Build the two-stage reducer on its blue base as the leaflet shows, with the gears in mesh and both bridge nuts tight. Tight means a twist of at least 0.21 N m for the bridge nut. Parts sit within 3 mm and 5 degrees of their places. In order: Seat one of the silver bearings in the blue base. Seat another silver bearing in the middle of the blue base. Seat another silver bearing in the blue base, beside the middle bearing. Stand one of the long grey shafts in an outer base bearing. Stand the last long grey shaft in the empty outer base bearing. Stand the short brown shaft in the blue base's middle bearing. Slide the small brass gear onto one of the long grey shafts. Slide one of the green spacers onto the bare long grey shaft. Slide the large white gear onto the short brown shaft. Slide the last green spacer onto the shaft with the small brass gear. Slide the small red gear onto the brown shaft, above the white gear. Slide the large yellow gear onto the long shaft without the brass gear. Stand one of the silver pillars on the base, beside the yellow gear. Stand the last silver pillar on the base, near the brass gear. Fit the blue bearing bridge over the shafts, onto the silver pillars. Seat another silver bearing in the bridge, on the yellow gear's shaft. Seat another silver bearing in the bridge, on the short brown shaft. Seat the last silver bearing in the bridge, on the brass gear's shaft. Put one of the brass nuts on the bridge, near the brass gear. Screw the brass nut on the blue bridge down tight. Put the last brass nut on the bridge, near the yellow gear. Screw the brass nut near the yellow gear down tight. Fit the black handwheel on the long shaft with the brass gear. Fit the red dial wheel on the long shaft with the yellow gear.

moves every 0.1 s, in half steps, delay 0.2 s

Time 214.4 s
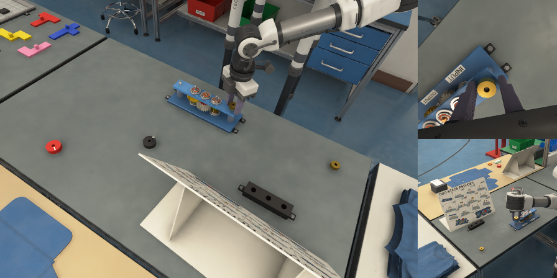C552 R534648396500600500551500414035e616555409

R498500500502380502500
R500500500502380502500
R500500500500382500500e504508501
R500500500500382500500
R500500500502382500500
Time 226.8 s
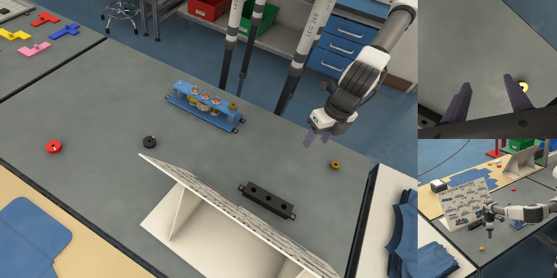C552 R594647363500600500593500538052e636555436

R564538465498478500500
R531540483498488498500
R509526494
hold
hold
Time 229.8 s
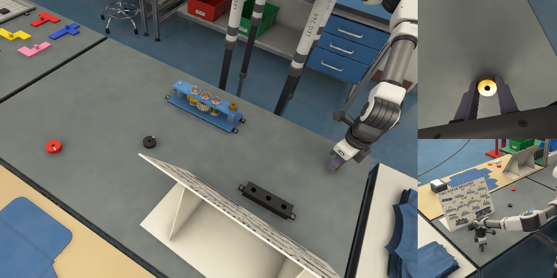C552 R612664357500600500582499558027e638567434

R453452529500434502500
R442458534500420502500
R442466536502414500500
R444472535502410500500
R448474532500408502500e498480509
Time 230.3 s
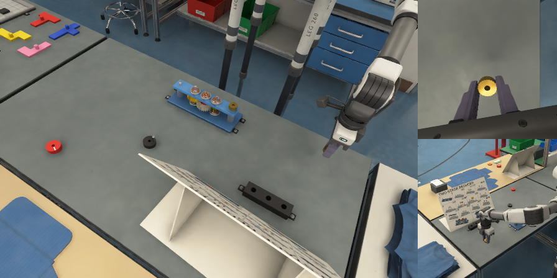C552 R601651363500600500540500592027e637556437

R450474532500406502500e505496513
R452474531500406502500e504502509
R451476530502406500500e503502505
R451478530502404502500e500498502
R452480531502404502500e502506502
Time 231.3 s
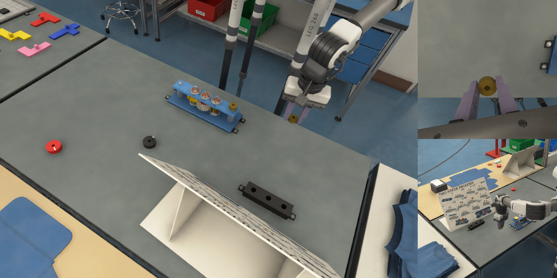C552 R575639379500600500405500530027e636550438

R442492536500408500500e491504479
R439494538502410502500e492518473
R437498539502414502500e482504465
R437498539500422500500e473488461
R446500535500442500500
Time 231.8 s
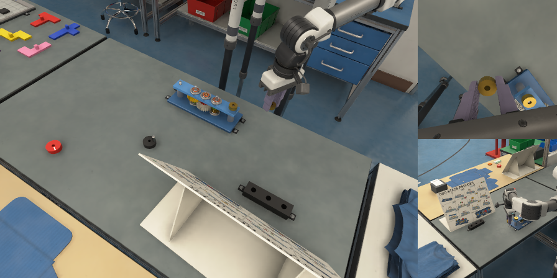C552 R558637390500600500420500440027e634552433

R461500525502462500500
R480500513502480502500
hold
hold
hold
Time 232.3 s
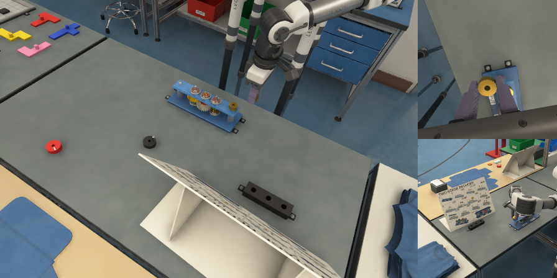C552 R547637396500600500449500414027e628550424

hold
B500499500
B501495500
B502489500
B502482500
B503477500
B503472501
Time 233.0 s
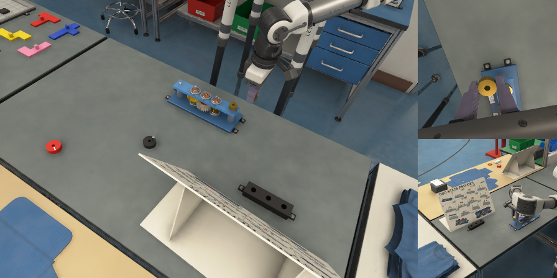C552 R546637397500600500449500414027e626550426

B504468501
B505465500
B505462500
B505460501
B505458501
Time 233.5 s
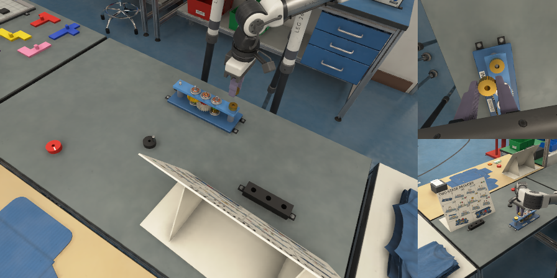C552 R531637403500600500449500414027e612550432

B506458500
B506459500
B505461501
B504463501
B504466501
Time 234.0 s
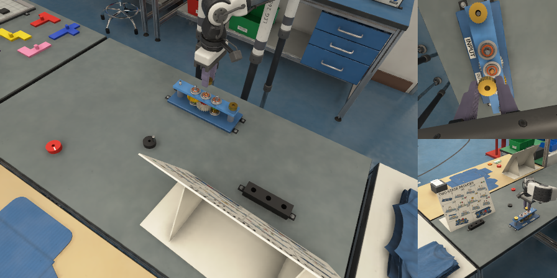C552 R510637412500600500449500414027e591550441

B504470500
B504475500
B503480500
B502486500
B501491500
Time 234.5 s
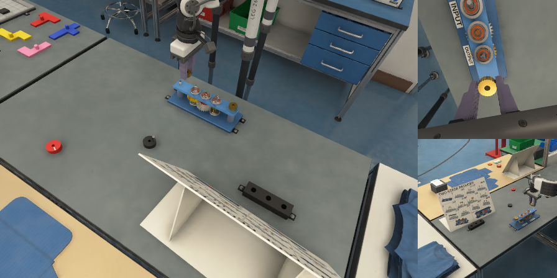C552 R494637419500600500450500414027e575550448

hold
hold
R500502500
R500514502
R499528506
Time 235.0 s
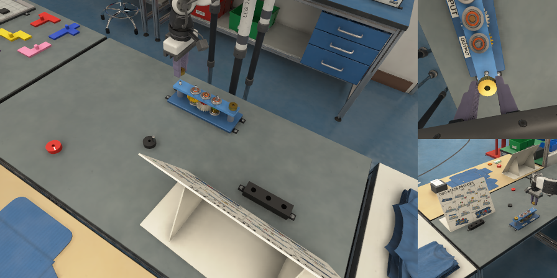C552 R491637421500600500450500414027e571550450

R497532507
R498530502
R500518500
hold
hold
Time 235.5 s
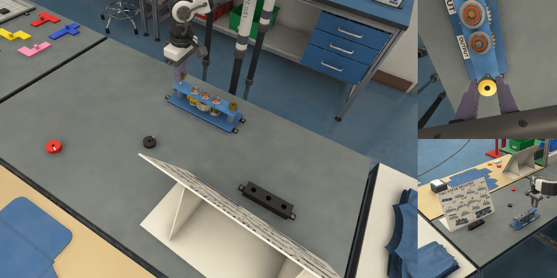C552 R491644422500600500450500414027e571553448

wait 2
R500502500
R500506500
R500510500
R500512500
R500512500
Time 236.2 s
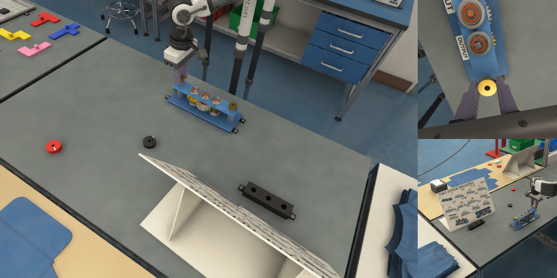C552 R491645422500600500449500414027e571554448

R500510500
R502508500
hold
R500500500
hold
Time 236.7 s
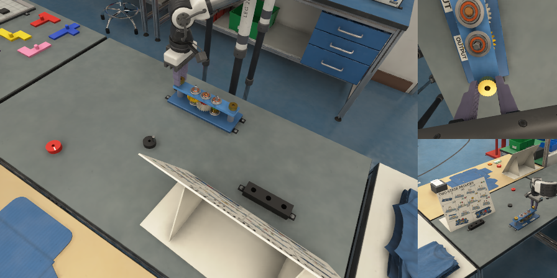C552 R490647422499600500449500414027e571555447

hold
hold
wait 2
R500500500500548500500
R500500500498598500500
R500500500498616500500
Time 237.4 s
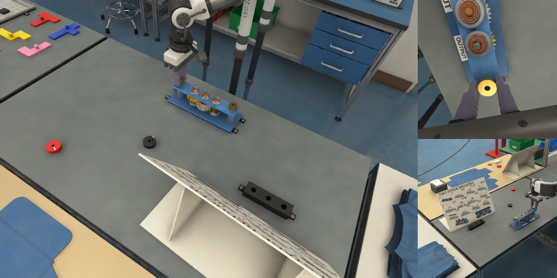C552 R490647422500600500449500414027e571555447

R500500500498616500500
R500500500498618500500
R500500500498618500500
R500500500498618502500
R500500500498618502500
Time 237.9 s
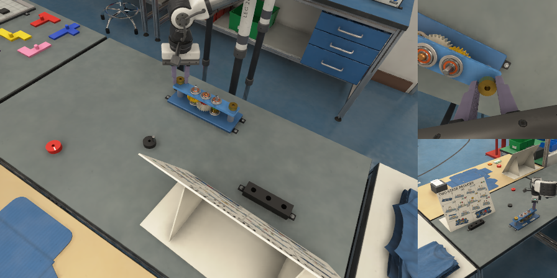C552 R490647422500600500400500497027e570554446

R500500500498618500500
R500500500498618500500
R502500500500618500500
R502500500500618500500
R502500500498618500500
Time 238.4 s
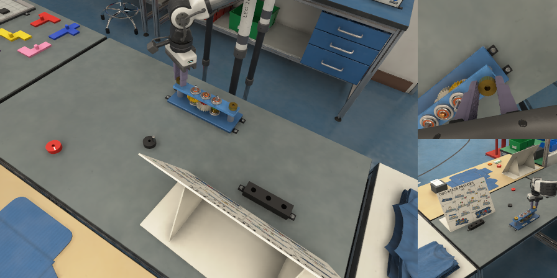C552 R490647422500600500444500583027e570554446

R502500500498618500500
R502500500498618500500
R502500500498618500500
R502500500498618500500
R500500500498616500500e502508500
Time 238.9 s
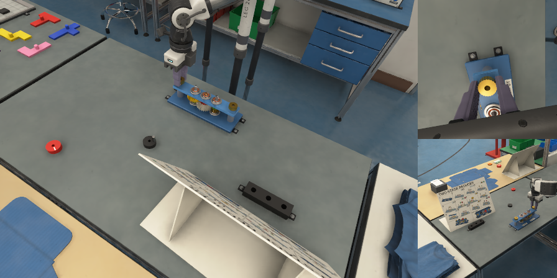C552 R490647422499600500558500581027e570553447

R500500500498616500500
R500500500498618500500
R502500500498618500500
R502500500498618500510
R500500500498618500508
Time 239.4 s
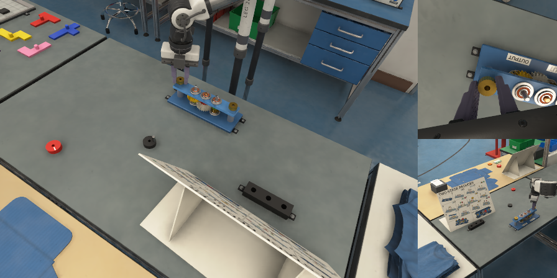C552 R490647422500600501600500496027e570554446

R500500500498610500500
R500500500500570500500
R500500500500518500500
R500500500500454500500
R500500500500406500500
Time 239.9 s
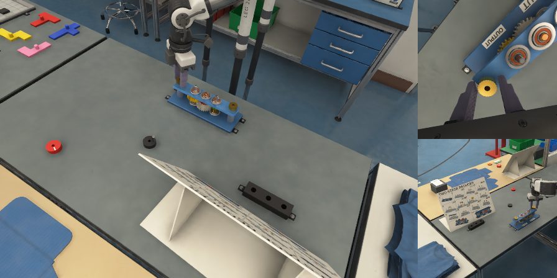C552 R490647422500600500545500411035e570553446

R500500500500386500500
R500500500502382500500
R500500500502380500500
R500500500500380500500e502506502
R500500500500382500500
